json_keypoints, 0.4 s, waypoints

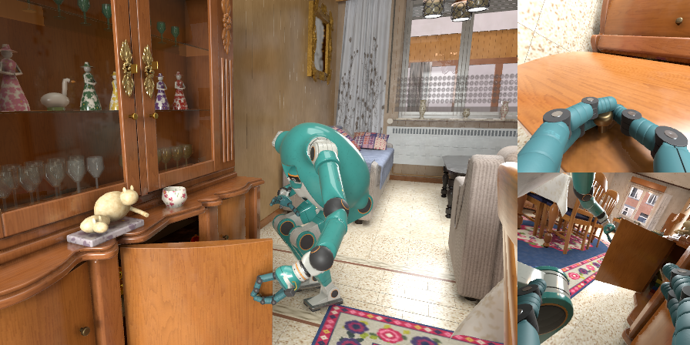R 196 1 145, 38 92 -8, 85 -31 44, 126, tips 0 -75 146, 12 74 147, -12 74 147. L 577 636 74, 73 -36 -58, 56 -18 81, 1, tips 0 15 145, 12 5 141, -12 -11 147. Camera 918 1566 652, -34 -92 -18, -94 35 0
{"right": {"points": [150.7, -110.2, 153.9, 134.2, 23.1, 112.8, 257.7, -22.0, 176.5], "thumb": [0.0, -74.9, 145.6], "index": [11.5, 73.6, 146.7], "middle": [-11.5, 73.6, 146.7]}, "left": {"points": [489.7, 678.8, 144.0, 583.2, 633.9, 82.8, 571.5, 637.7, 65.8], "thumb": [0.0, 15.5, 144.7], "index": [11.5, 5.4, 141.1], "middle": [-11.5, -10.7, 147.0]}}

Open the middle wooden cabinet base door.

{"right": {"points": [150.6, -110.3, 154.0, 134.2, 22.9, 112.5, 257.6, -22.1, 176.4]}, "left": {"points": [486.6, 680.4, 145.1, 590.2, 632.3, 98.3, 557.9, 642.7, 51.7], "thumb": [0.0, 35.8, 145.0], "index": [11.5, -31.3, 145.0], "middle": [-11.5, -32.9, 145.6]}}
